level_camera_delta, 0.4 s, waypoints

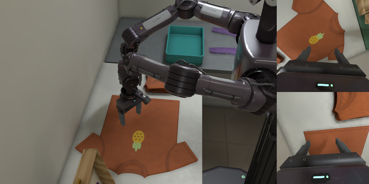R -55 1125 1353, 0 100 0, 99 0 -14, 88. L -45 1042 1024, 1 100 0, -70 0 -71, 82. Base. Camera 1245, -1 66 75, 100 1 0

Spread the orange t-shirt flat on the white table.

R494522501501500501487 L478527472500534500489 B500500500
